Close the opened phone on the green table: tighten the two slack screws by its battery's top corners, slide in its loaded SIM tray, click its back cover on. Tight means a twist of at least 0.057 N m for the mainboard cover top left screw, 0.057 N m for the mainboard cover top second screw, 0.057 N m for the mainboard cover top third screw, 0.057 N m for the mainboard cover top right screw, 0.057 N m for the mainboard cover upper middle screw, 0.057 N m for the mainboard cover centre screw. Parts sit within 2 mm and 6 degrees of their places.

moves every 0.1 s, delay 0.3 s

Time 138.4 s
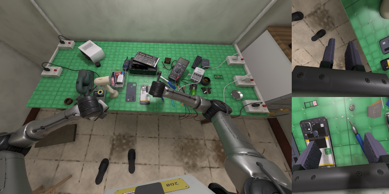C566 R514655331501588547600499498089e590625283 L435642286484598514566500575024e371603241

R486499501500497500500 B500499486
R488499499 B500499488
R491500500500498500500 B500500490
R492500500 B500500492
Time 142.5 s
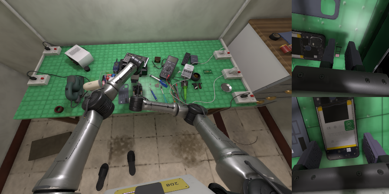C566 R485665315497588547600500506086e567634280 L476662354479598498493500600024e449603283

R500500500500500500495
hold
hold
hold
hold
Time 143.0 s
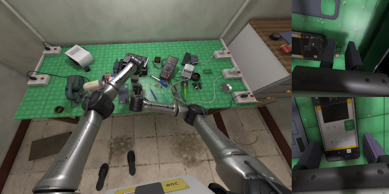C566 R485667315497588547600500506086e567635280 L476661354479598498493500600024e449603283

R500500500500499500495
hold
R500500500500500500495
hold
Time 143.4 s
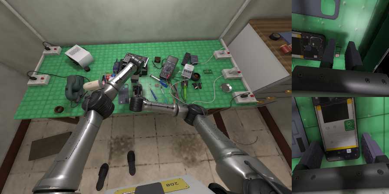C566 R485667315497588547600500507077e567635280 L476661354479598498493500600024e449603283

hold
hold
R500500500500500500495
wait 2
R502500500
R505500500
R510500501
R514500501
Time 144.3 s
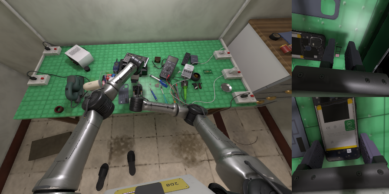C566 R485667315497588547600500507075e567634280 L476661354479598498493500600024e449603283

R515500501
R514500501
R510500501
R507500501
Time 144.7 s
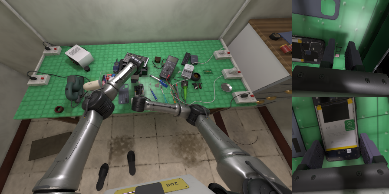C566 R489667315497588547600500507075e571635280 L476661354479598498493500600024e449603283

hold
hold
hold
L500503500
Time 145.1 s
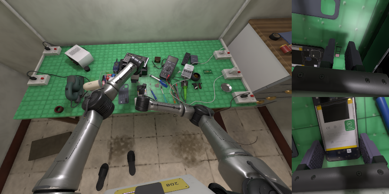C566 R494667315496588547600500507075e575634279 L476661354479598498493500600024e449603283

L500507500
L500511500
L500512500501500499500
L500511500
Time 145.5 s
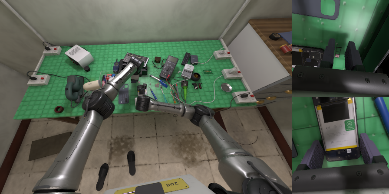C566 R494667315497588547600500507075e576634279 L476662354479598498493500600024e449603283

L499508500
L500505500
L500503500
hold
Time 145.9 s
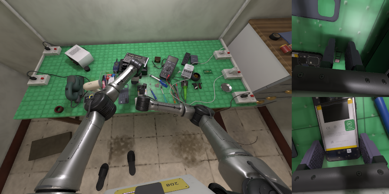C566 R494667315497588547600500507075e576634279 L476667354480598499493500600024e450605282

L500501500500500500497
hold
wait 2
L500501500500500500497
hold
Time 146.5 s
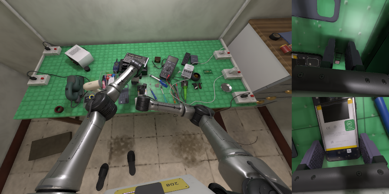C566 R494667315497588547600500507075e576634279 L476668354480598499493500600022e451605282

L500501500500500500497
hold
L500501501500500500497
hold
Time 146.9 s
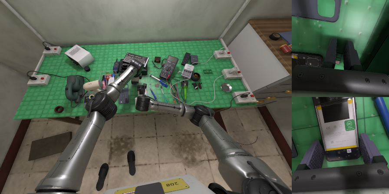C566 R494667315497588547600500507075e576634279 L476668354480598499493500600018e451605282

hold
hold
L500497499
L500492498
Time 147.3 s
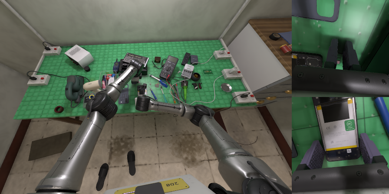C566 R494667315497588547600500507075e576634279 L476668354480598499494500600014e452605282

L500485495
L501483490
L502488477e466509495
L503496465e461515490
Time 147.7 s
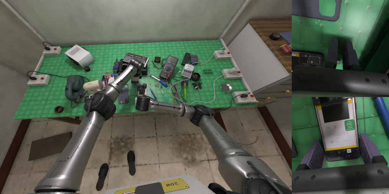C566 R494667315497588547600500507075e576634279 L476666353480598499494500600014e450605282

L501501465e470515490
L502503474
L502502486500500500500
L501501495
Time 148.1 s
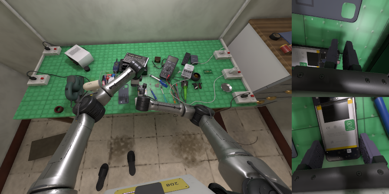C566 R494666315497588547600500507075e576634279 L477661342480598499494499600014e436609280

hold
hold
L497501500
L493502500500500498500
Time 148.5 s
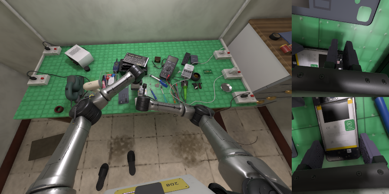C566 R494667315497588547600500507075e576634279 L477662337480598499494499600014e431613277

L488505499500500497500
L486507499500500497500
L488509499500499498500
L492510500500500498500
L496509500
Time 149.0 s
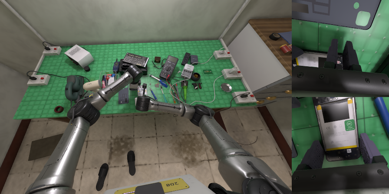C566 R494667315497588547600500507075e576634279 L474663337482598499494500600014e428613276

L499507500
L500505500
hold
hold
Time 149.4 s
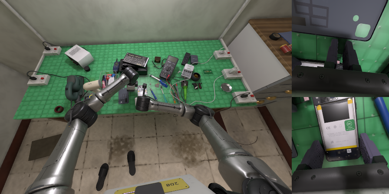C566 R494667315497588547600500507075e576634279 L470667337485599499494500600014e425615274

L500501500500502500500
L501501500500504500500
hold
L502501500500501500500
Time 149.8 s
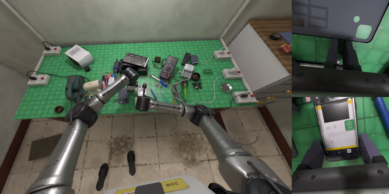C566 R494667315497588547600500507075e576634279 L470668337485599499494500600014e425616274

L503501500
L503501500
hold
L502501500
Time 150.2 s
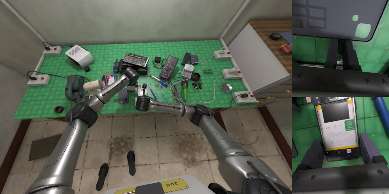C566 R494667315497588547600500507075e576634279 L471668337485599500497500600014e426616274

L503501500
L503501499
L503501499
hold
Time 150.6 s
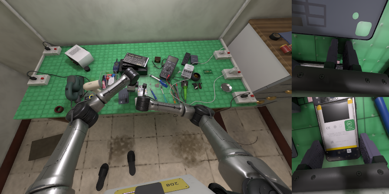C566 R494667315497588547600500507075e576634279 L471668337485599500497500600014e426616274

hold
hold
L501501500
L501500501
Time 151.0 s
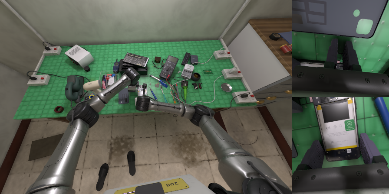C566 R494667315497588547600500507075e576634279 L472668337485599500497500600014e427616275

L502500501500500501500
L502499500500500502500
L502499500500500503500
L502499500500500503500
L502499501500500502500
L503499501500500502500
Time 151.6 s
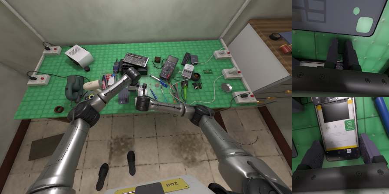C566 R494667315497588547600500507075e576634279 L473668337484599500498500600014e428616275

L505499500
L506499500
L505500500
L505500501
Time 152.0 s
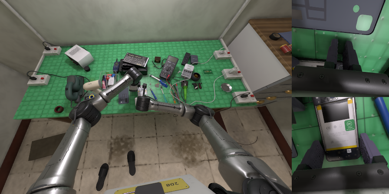C566 R494667315497588547600500507075e576634279 L474668337480598500498500600014e430615276

L505500500
L504500500500500500506
L502500500
hold
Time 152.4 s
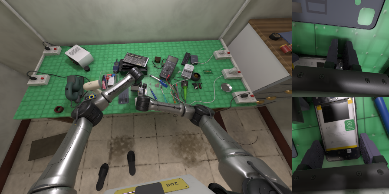C566 R494667315497588547600500507075e576634279 L476668337479598500498500600014e432615276

hold
hold
L499500500500498497500
L497501499500496494500
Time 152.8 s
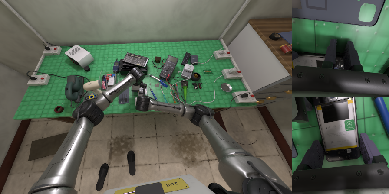C566 R494667315497588547600500507075e576634279 L477667337479598500498500600020e433615277

L495502499500497493500
L495502500501499494500e488501497
hold
L500500500500500499500
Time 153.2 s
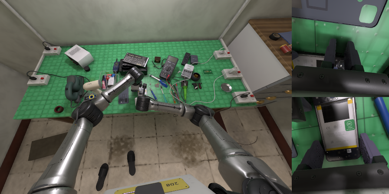C566 R494667315497588547600500507075e576634279 L477668337484599499495500600020e431616276

hold
L500500500500500500497
hold
hold
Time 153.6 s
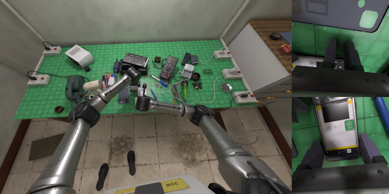C566 R494667315497588547600500507075e576634279 L476668337489599500494500600020e428616275

hold
hold
L500500500500500500497
hold
L500500500500500500497
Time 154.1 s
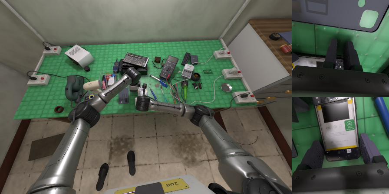C566 R494667315497588547600500507075e576634279 L476668337489599500494500600017e428616275

hold
L500500500500500500497
hold
L500500500500500500497
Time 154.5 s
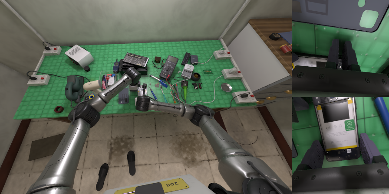C566 R494667315497588547600500507075e576634279 L476668337489599500494500600011e428616275

hold
hold
hold
hold
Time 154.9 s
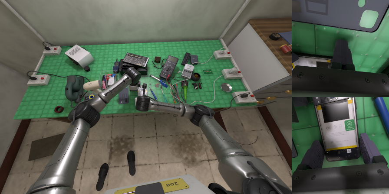C566 R494667315497588547600500507075e576634279 L476668337489599500494500600000e428616275

L502500500
L503500500
L504500500
L504500500
L504500500
L503500500
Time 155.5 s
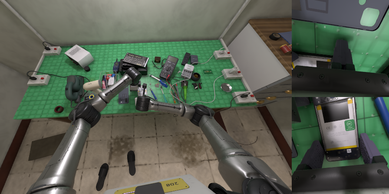C566 R494667315497588547600500507075e576634279 L476668337489599500494500600000e429616275

L503500500
hold
hold
hold
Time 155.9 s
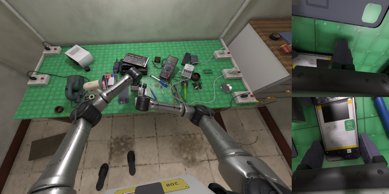C566 R494667315497588547600500507075e576634279 L478668337489599500494500600000e430616275

L498500500
R500500500500500500510 L496500500500500499500
L496500500
hold
hold
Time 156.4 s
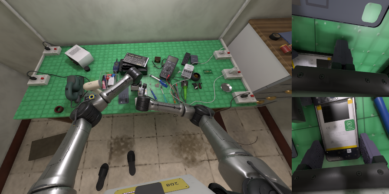C566 R494667315497588547600500507075e575634279 L477668337489599500494500600000e430616275

R500499500 L500499500
R500495500 L500496500
R501491500500500500509 L499491500500500500540
R505485501e505493507 L496485500500500500540
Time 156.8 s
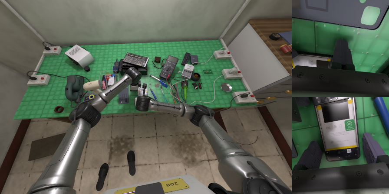C566 R494667315497588547600500506085e575634279 L477668337490599500494500600000e429616275

R511479502 L491480499500500500540
R525479504 L480478497500502500540
R538481507498500500500 L470480493499506500540
R542484511492500499500 L469488488499516499540e464493491
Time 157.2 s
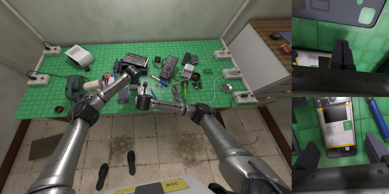C566 R496661316497588548600500506094e576633280 L476663337490599500494500600005e428615275

R538486516486500498500 L475494484498527498540
R523487522478500498500 L483499481498539498540
R509488524472500498500e489480520 L492502480497547498540
R500490520475500499500e484478522 L496505478497550498540
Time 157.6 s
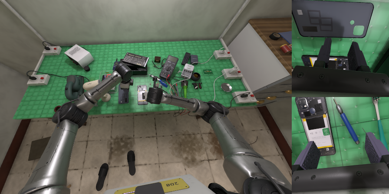C566 R511653319498591540600500507094e589628281 L464656333491600501511500599041e415612273

R499492513482500499500e489479517 L496504478497551497500
R500496505491500499500e494487510 L497504478497549497500
R500499501497500500500 L498504479497545497500
L498504485498533498500
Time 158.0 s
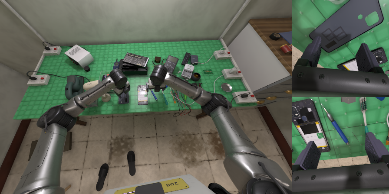C566 R515648328499600506600500507094e588619288 L460657324495600502573502568077e404611268

L498502491499521499500
L500501496499511499500
R500500500 L500500498499504500500
L500500499500501500500
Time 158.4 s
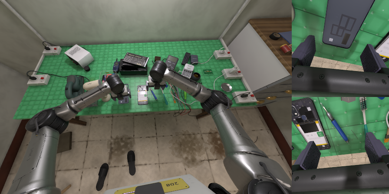C566 R515648329500600500600500507094e586616291 L459658316500600500599500516094e396609265

L500500500
hold
hold
L500504501500500500497
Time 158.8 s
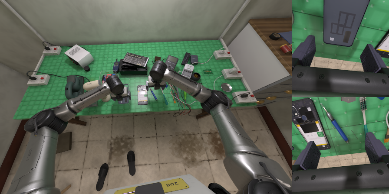C566 R515648329500600500600500507094e586616291 L459658315500600500600500509094e396608264

L499510501
L499516501
L499519501500500500497e503504499
L500517501500500500497
L499513500500500500497
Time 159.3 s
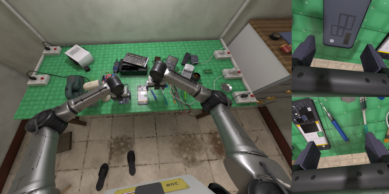C566 R515648329500600500600500507094e586616291 L459660316500600500600500509093e396609264

L500508500
L500504500
hold
hold
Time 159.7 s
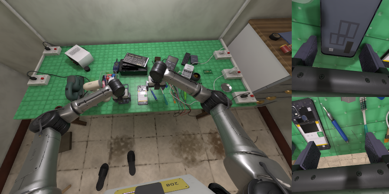C566 R515648329500600500600500507094e586616291 L459668316500600500600500509087e397612263

L500501500500500500497
hold
L500501500500500500497
hold
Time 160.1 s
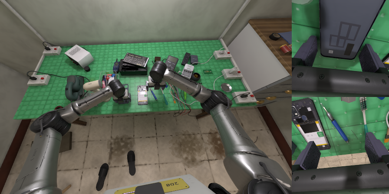C566 R515648329500600500600500507094e586616291 L459669316500600500600500509087e397612263

L500500500500500500497
hold
L500501500500500500497
hold
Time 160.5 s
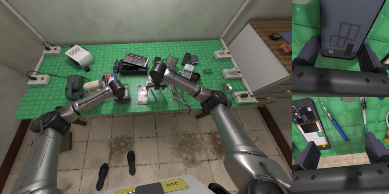C566 R515648329500600500600500507094e586616291 L459669316500600500600500509081e397612263

L500500500500500500497
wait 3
R498498497500500505500 L500496500
R495496494499500512500 L500491500
R493493489498500522500 L503484499500500497500
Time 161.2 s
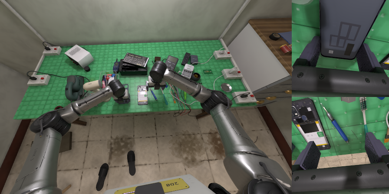C566 R515648329500600500600500507094e586616291 L459669316500600500600500509076e397612263

R490488485497500530500 L507478496500500493500
R488486482497499535500 L514475492501500485500
R487485481497499537500 L522474488502500475500
R487483480497499537500 L530473483503500467500
